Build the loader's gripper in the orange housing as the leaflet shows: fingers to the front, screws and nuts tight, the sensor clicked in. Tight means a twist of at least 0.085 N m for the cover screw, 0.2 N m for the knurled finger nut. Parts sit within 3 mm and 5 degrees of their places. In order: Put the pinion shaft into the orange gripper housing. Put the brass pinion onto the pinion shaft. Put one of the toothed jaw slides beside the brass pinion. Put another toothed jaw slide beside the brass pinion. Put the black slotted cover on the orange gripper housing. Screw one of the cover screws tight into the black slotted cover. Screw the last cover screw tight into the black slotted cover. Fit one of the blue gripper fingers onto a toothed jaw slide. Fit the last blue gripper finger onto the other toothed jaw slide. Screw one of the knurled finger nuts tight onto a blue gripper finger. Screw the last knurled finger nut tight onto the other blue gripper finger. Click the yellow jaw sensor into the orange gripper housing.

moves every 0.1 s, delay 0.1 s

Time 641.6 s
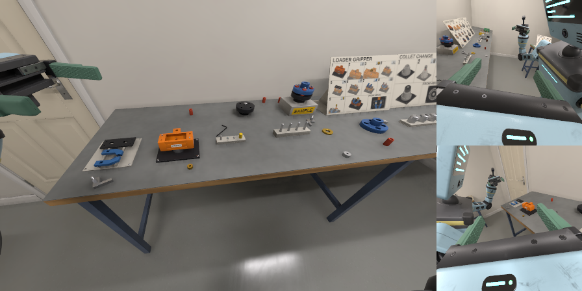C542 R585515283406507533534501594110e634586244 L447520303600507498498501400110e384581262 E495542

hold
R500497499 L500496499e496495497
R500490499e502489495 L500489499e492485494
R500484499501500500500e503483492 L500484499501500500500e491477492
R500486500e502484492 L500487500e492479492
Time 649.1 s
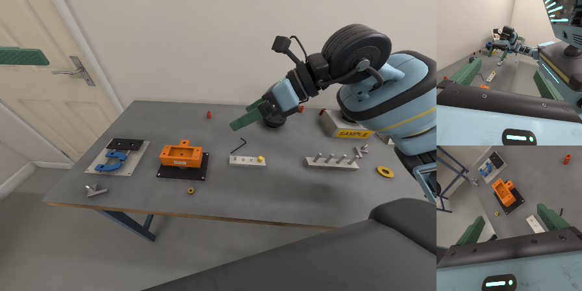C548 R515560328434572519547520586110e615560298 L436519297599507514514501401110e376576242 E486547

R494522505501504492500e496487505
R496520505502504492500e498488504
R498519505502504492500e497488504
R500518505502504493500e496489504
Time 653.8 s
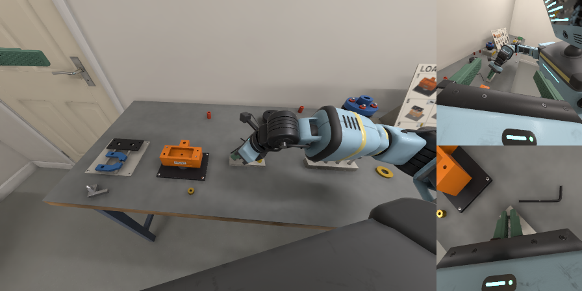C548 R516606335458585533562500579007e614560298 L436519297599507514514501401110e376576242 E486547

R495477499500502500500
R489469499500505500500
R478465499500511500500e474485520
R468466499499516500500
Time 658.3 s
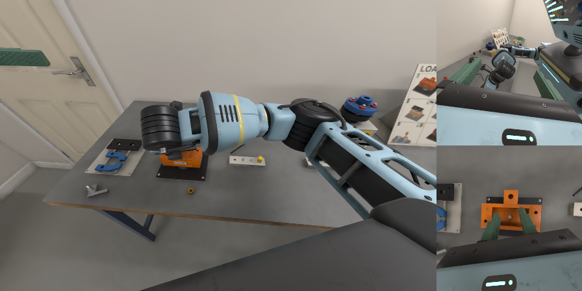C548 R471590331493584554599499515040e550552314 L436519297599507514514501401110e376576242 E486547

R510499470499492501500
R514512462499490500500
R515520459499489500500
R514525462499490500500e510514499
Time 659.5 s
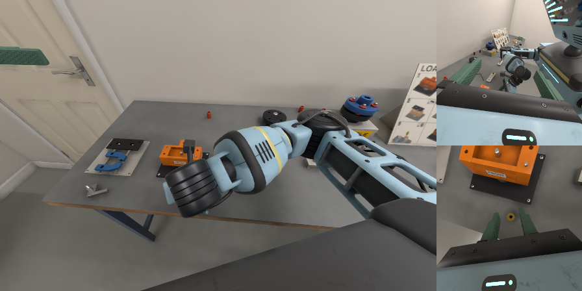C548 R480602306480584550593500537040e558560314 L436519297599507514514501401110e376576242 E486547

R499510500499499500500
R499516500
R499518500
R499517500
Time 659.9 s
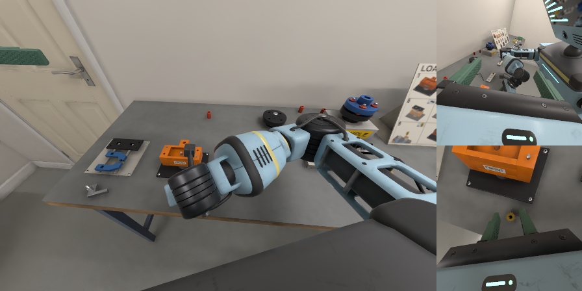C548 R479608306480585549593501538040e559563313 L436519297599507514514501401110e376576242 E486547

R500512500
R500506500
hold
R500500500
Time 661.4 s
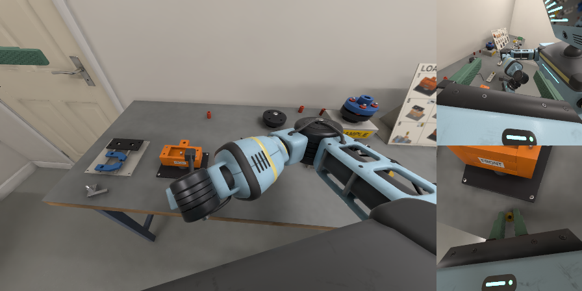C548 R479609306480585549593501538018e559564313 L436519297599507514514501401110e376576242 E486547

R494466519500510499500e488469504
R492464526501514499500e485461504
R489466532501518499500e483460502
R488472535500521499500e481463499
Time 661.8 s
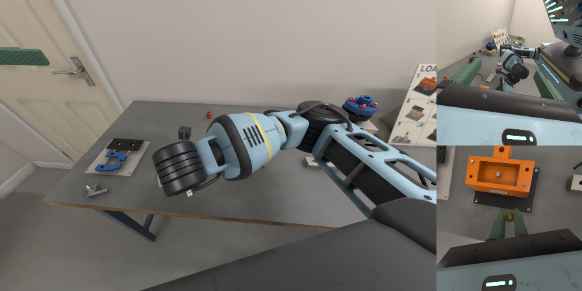C548 R476593315489585552598500521018e552549315 L436519297599507514514501401110e376576242 E486547

R488480535500520500500e479465496
R490490531501518500500e480477495
R492501524501514500500
R494510516501510500500
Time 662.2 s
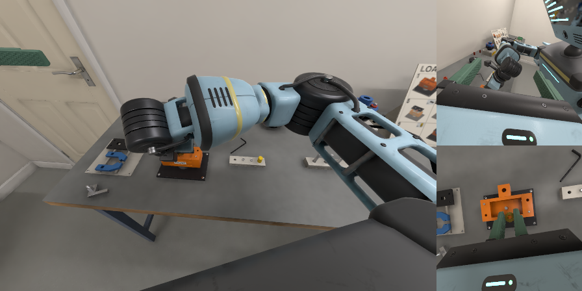C548 R472586329505584554600499492018e544540313 L436519297599507514514501401110e376576242 E486547

R497514509500505500500
R499512503500502500500
R500507500
hold
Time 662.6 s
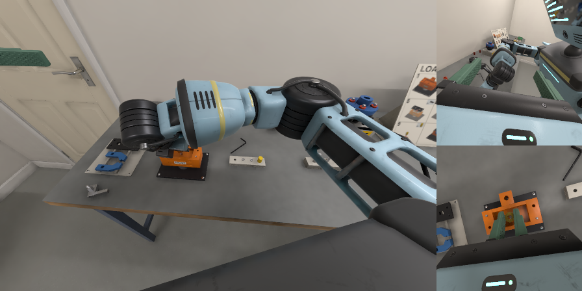C548 R471591333509584553599499485018e542542313 L436519297599507514514501401110e376576242 E486547

hold
R500502501
R501505501501500501500
R501507501
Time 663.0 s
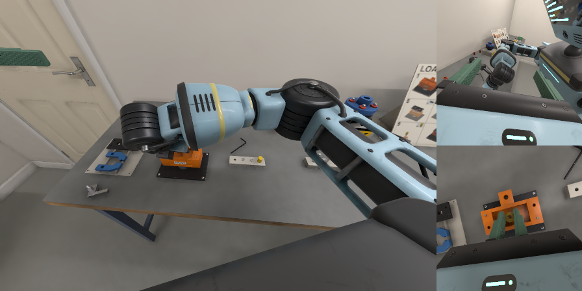C548 R471592333508584553599499485018e542543313 L436519297599507514514501401110e376576242 E486547

R501508500
R500507500
R500506500
hold
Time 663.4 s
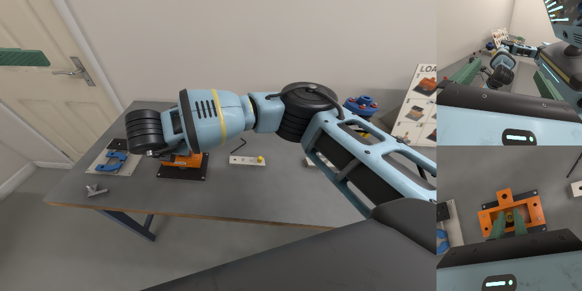C548 R471595333508584554599500485018e543545313 L436519297599507514514501401110e376576242 E486547

hold
R500501500500500500518
hold
hold
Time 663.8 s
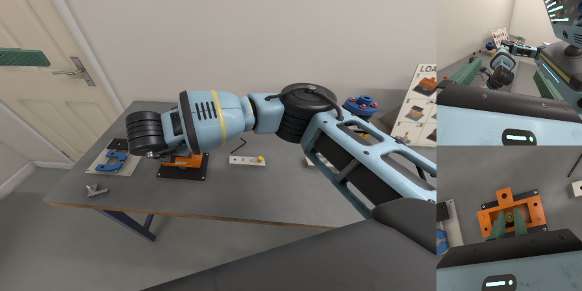C548 R471595333508584554599500485029e543545313 L436519297599507514514501401110e376576242 E486547

hold
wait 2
R500494500
R501487500
R506482501500499500500
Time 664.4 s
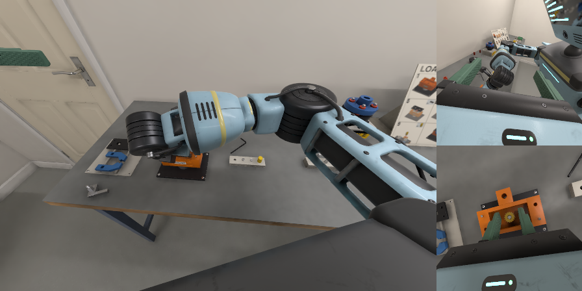C548 R471594333508584554599500485036e543544313 L436519297599507514514501401110e376576242 E486547

R513481502500497499500
R526483504499494500500
R538487505499491500500
R548491506500489500500
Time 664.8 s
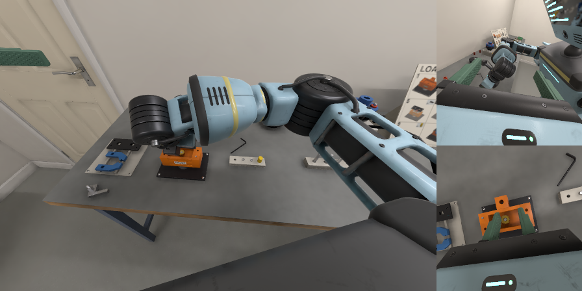C548 R477587333506584554599500490036e550540315 L436519297599506514514501401110e376576242 E486547

R551494505500488500500e565496501
R552496505499487500500e566495495
R552498506499487500500
R552499506499488500500
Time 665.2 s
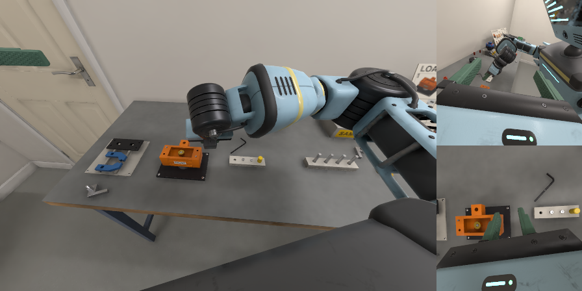C548 R498584336496584553600500508036e576538315 L436519297599507514514501401110e376576242 E486547

R553501506499488500500
R552501505499488500500
R552501505499488499500e559502467
R552501506500487499500e557500461
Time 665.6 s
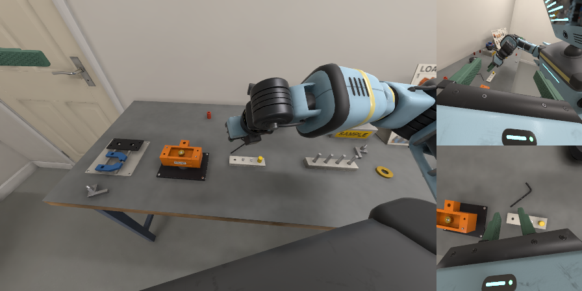C548 R521584338486585550597501526036e605541306 L436520297599507514514501401110e376576242 E486547

R552501506500487500500
R552503505499488500500
R552503505499488499500
R552503506500487499500
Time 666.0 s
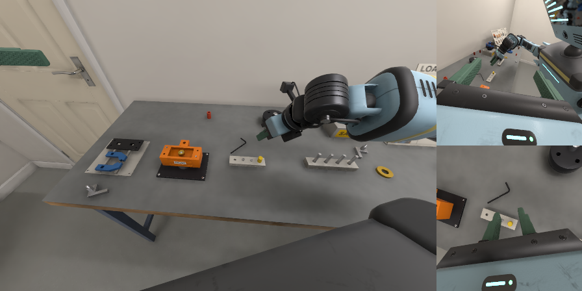C548 R546585340477586545589501545036e631543283 L436519297599507514514501401110e376576242 E486547

R552502506500487500500
R553503505500488500500
R553504506500488499500
R553504506500487499500
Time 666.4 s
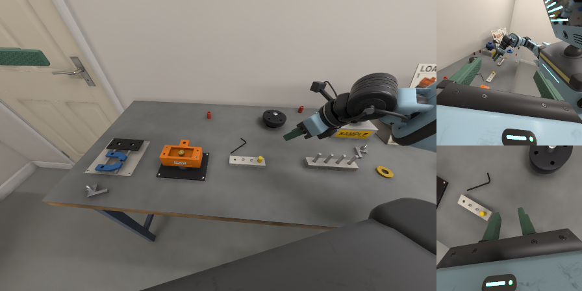C548 R569587342469586540579501561036e642544265 L436519297599507514514501401110e376576242 E486547

R552505506500487499500
R553505506500487499500
R553505505499487499500
R553505505500488499500
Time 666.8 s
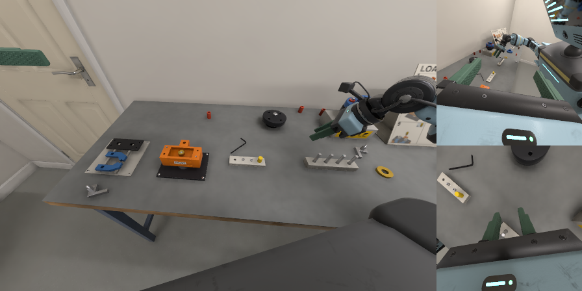C548 R592589344463587532566501575036e645544256 L436519297599507514514501401110e376576242 E486547

R553506505500488498500
R553506506500487498500
R553506506500487499500
R553508506500487499500
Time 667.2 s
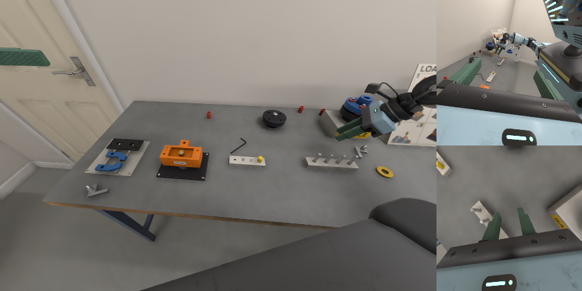C548 R614591346458588524551500586036e645544257 L436519297599507514514501401110e376576242 E486547

R552508505500488499500
R548508505500489499500
R542508504500490498500
R529506503500493498500
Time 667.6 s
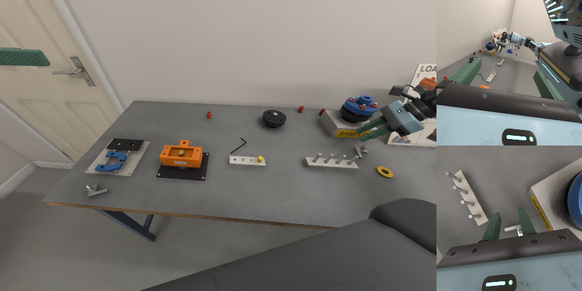C548 R634594347455588517537501593036e643545262 L436519297599507514514501401110e376576242 E486547

R517505502500496499500e495499512
R508503501e498498507
Re500499503
hold
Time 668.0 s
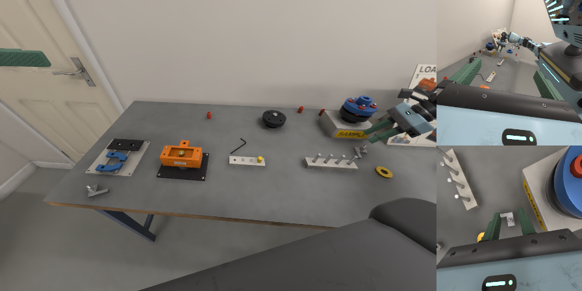C548 R642596348455588514530501595036e640545268 L436520297599507514514501401110e376576242 E486547

hold
R502503498
R503508496
R504514494500501500500
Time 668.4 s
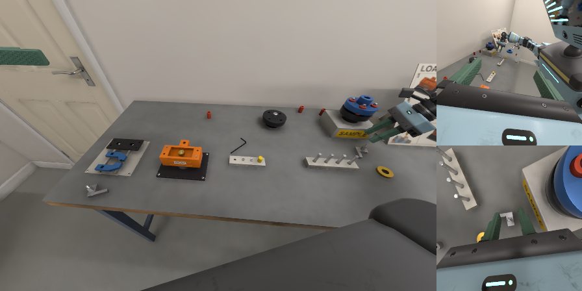C548 R643596347455588514530500595036e641545268 L436519297599507514514501401110e376576242 E486547

R504520494
R503523496
R501522498
R500517500
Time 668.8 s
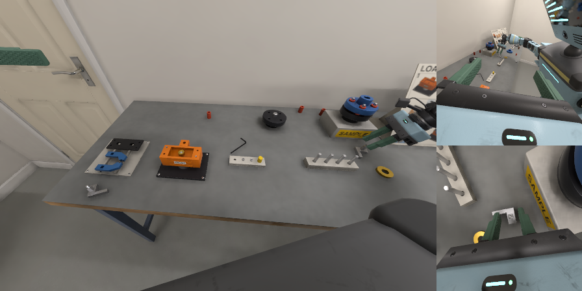C548 R644604345456588514531500595036e641546266 L436519297599507514514501401110e376576242 E486547

R500511500
R500505500
R500502500
hold
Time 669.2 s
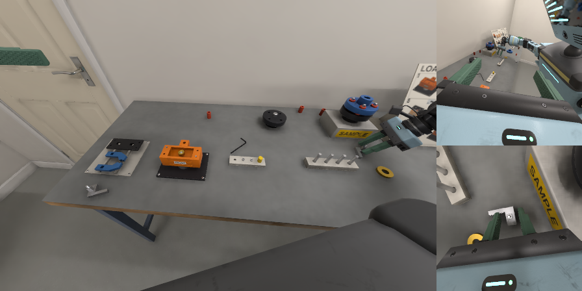C548 R644609345455588514531500595036e641547267 L436519297599507514514501401110e376576242 E486547

hold
R500500500500500500464
hold
hold
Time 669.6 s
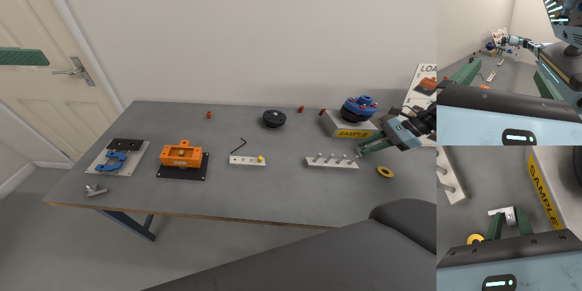C548 R644609345456588514531500595019e641547267 L436519297599507514514501401110e376576242 E486547

hold
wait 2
R500500500500500500510
R500500500500500500506
hold
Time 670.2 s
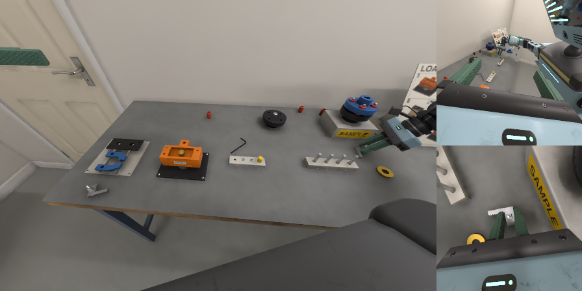C548 R644609345456588514531500595027e641547267 L436519297599507514514501401110e376576242 E486547

hold
R499499500
R499497500500501500500
R499497500
hold
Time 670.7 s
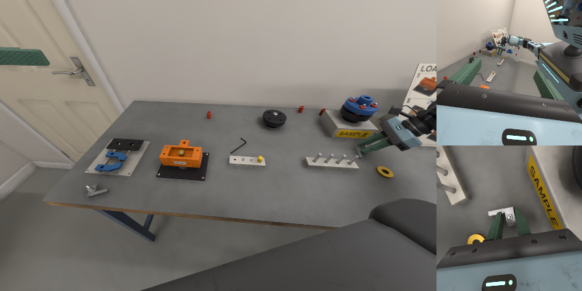C548 R644608345456588515532500595025e641547266 L436519297599507514514501401110e376576242 E486547

hold
hold
R500500500500500500475
hold
hold
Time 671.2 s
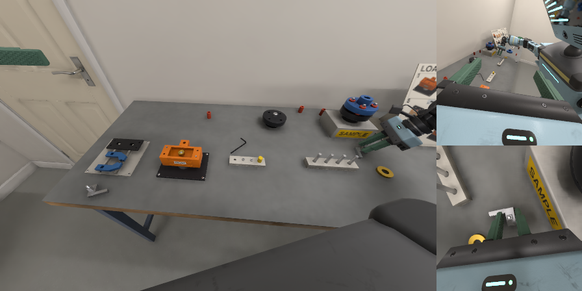C548 R644608345456588515532500595011e641547266 L436519297599507514514501401110e376576242 E486547

hold
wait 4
R500493500
R499485500
R495471500501501500500
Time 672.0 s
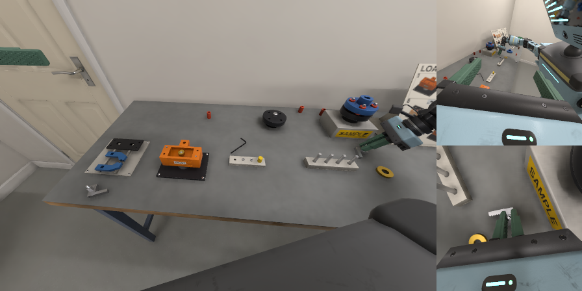C548 R644607345456588515532500595009e641547266 L436519297599507514514501401110e376576242 E486547

R490460499500503500500
R480455498500505500500
R470456497500507500500
R461461496500508500500
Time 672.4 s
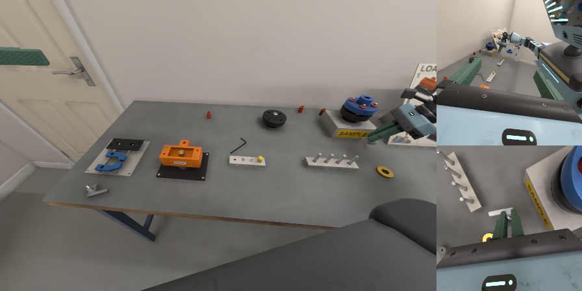C548 R637590345457588518537500593009e644544259 L436519297599507514514501401110e376576242 E486547

R455468496500510501500
R451475496500511501500
R449479495500511501500
R448483495500512501500
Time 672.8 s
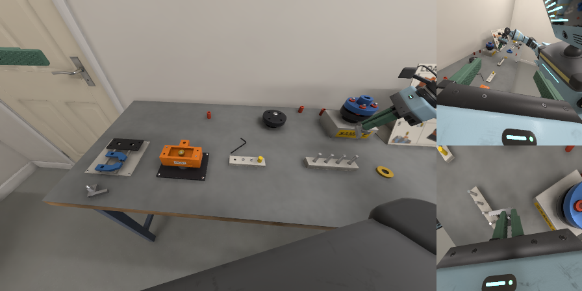C548 R618577343460588524551499586009e645543254 L436519297599507514514501401110e376576242 E486547

R447486495500512501500
R446489495500512501500
R446492495499513501500
R446494495499513501500
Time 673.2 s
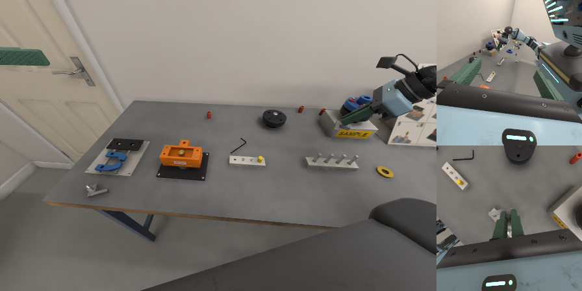C548 R595572342465588532566499575009e645542257 L436519297599507514514501401110e376576242 E486547

R446495495500512501500
R446497495500512501500e489495528 Le500500500
R446498495500513501500e485492532
R445498495500513500500e480491538
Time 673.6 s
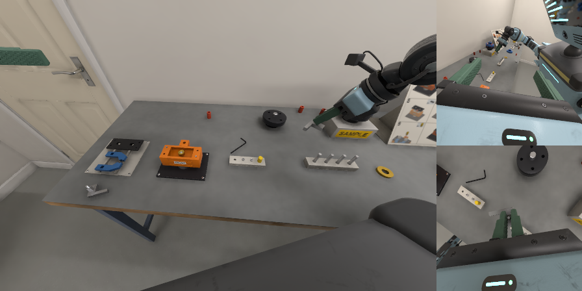C548 R572570340471588538578500562009e640541269 L436519297599507514514501401110e376576242 E486547

R445501494499513500500e475492542
R446502495500513501500e471490543
R447503495500513501500e465491543
R447503494500513500500e458493545
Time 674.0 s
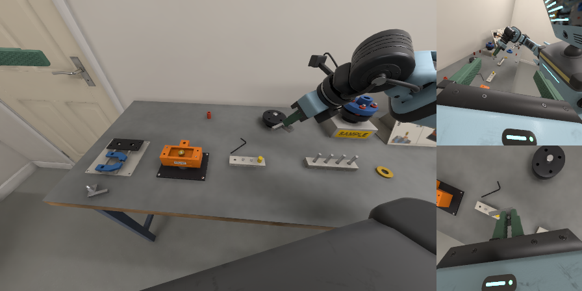C548 R548570338479588543589499546009e627537287 L436519297599507514514501401110e376576242 E486547

R446504494500513500500e452491544
R446506495499513500500e446491541
R447507495499513501500e443493536
R447507495500512501500e441493530
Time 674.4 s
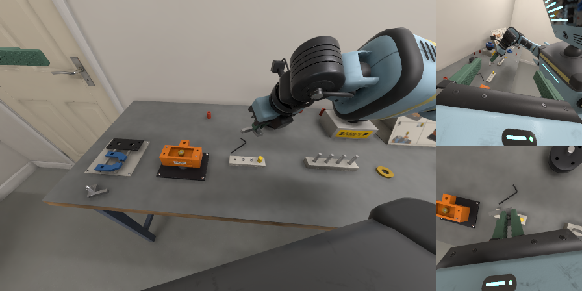C548 R528572337486588546595499530009e611534301 L436519297599507514514501401110e376576242 E486547

R447507495500512500500
R447509494500512500500
R448514494500513500500
R448512495500513500500
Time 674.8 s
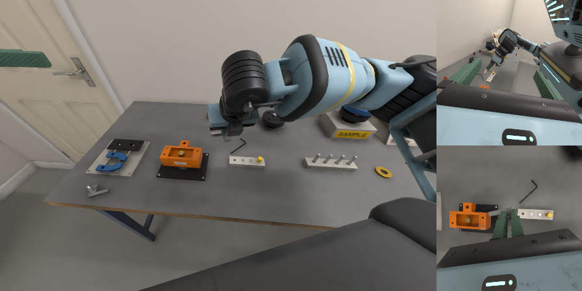C548 R505576335495588548599499512009e584533313 L436520297599507514514501401110e376577242 E486547

R449514494500512500500
R456517494500510501500
R465517496500508501500
R478515498500505500500e475506498
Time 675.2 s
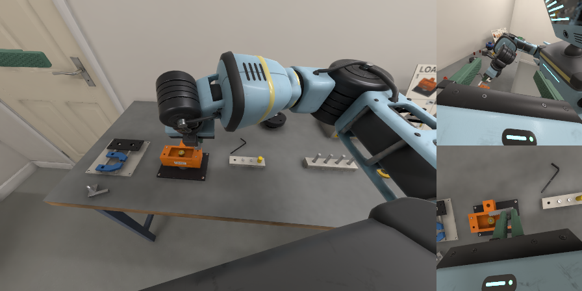C548 R484583333504588548600499494009e558536315 L436520297599507514514501401110e377576242 E486547

R489513499e488504499
Re497503500
R500501500
hold
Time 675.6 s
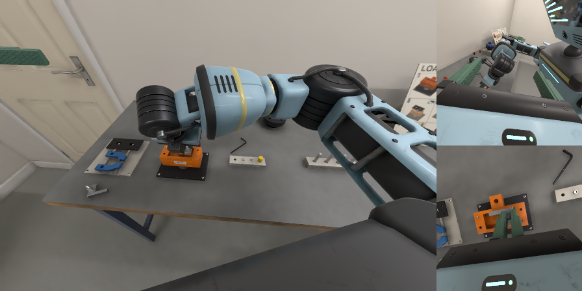C548 R478587332506587548599499490009e551537314 L436519297599507514514501401110e376576242 E486547

hold
R500500500502500500500
R500500499504501500500
R500501499507501499500
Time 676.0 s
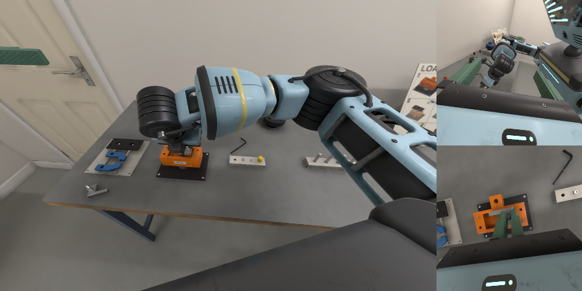C548 R478587332506587550599499489009e551537314 L436519297599507514514501401110e376576242 E486547

R500501499509500499500
R500501499508500499500
R500501499506500499500
R500502500
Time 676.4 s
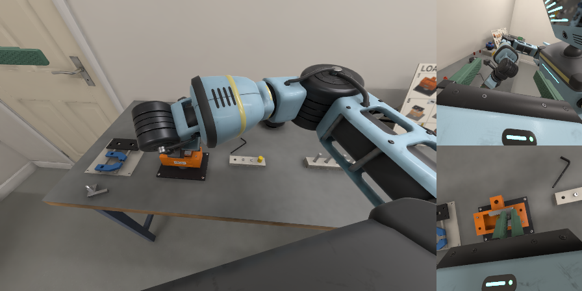C548 R478588332508580559599499489009e549537314 L436519297599507514514501401110e376576242 E486547

R500503500
R500503499
R500502499
R500501498
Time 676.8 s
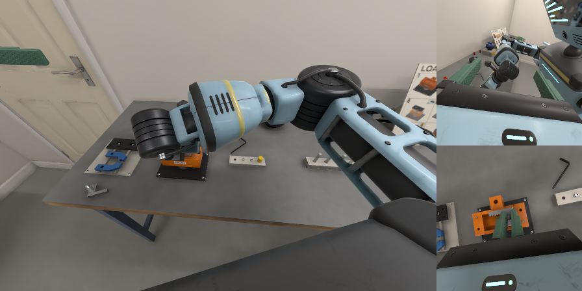C548 R478589332508579560599499489009e548537314 L436519297599507514514501401110e376576242 E486547

R500501498499500500500
R500501499495500501500
R500502500491500501500
R500504501491500501500
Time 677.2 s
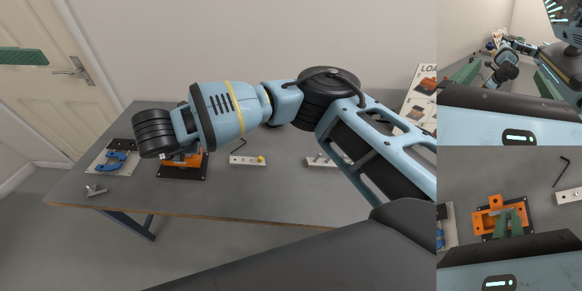C548 R478589331507581558599499489009e549538314 L436519297599507514514501401110e376576242 E486547

R500505501493500501500
R500505501496500501500
R500504500
R500503500
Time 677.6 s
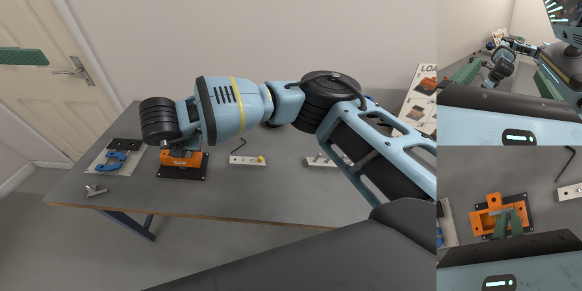C548 R478591332506587549599499489009e551540315 L436519297599507514514501401110e376576242 E486547

hold
hold
R500501500500500500535
hold
hold
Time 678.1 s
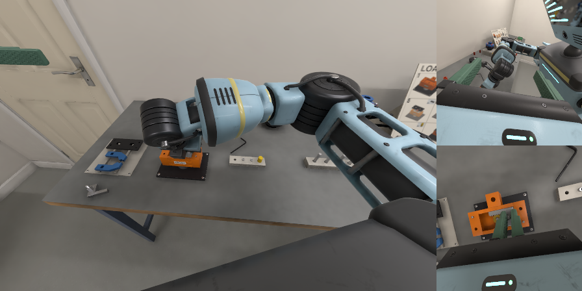C548 R478592332506587549599499489013e551540315 L436519297599507514514501401110e376576242 E486547

hold
hold
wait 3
L500501500
L502503502498499502500
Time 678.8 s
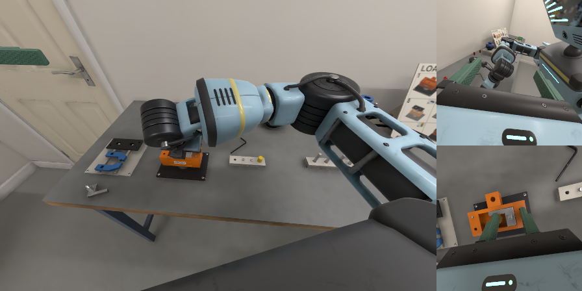C548 R478592332506587549599499489044e551540315 L436519297599507514514501401110e376576242 E486547

L505508504495498505500
L508515507491496508500
L510522509488494511500
L510528511485491514500
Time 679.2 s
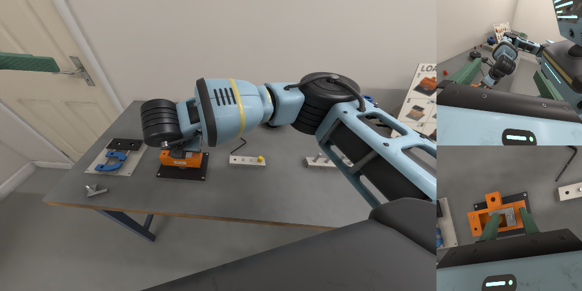C548 R478592332506587549599499489044e551540315 L438524299597517517518492402110e374573241 E486547

L508534513482489516500
L505539513480486517500
L500544513480482519500
L494547513480479520500
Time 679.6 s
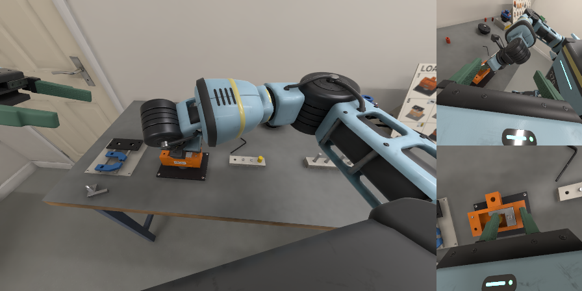C548 R478592332506587549599499489044e551540315 L441539305586544525539473412110e371566239 E486547

L487549512480476520500e491482491
L480549510482473519500e490481488
L473547507484471519500e490482487
L468545504487470518500e491483487
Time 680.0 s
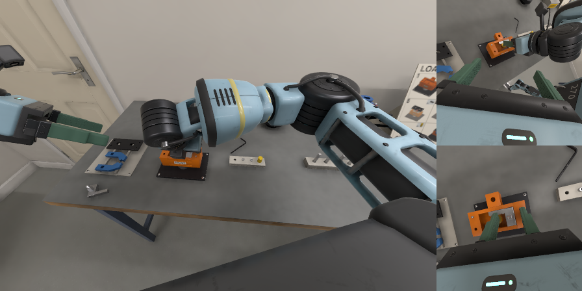C548 R478592332506587549599499489044e550541315 L435561309558574535575468442110e367559235 E486547

L465540501490470516500e491483485
L463536499493470514500e491485483
L462531497495472513500e493487485
L463526495497474511500e495488487
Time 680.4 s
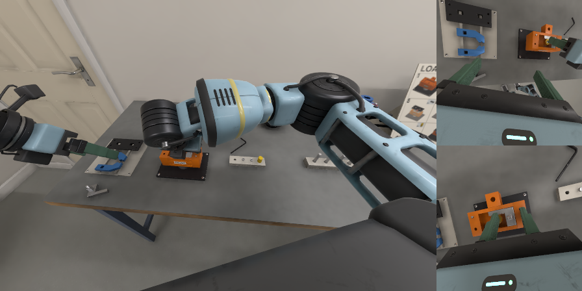C548 R478592332506587549599499489044e551541315 L422576310526588540596481480110e364554230 E486547

L466521493499476510500e495490487
L470517493500479508500e495492487
L475513493501483506500e496494488
L480510494502486505500e497495490
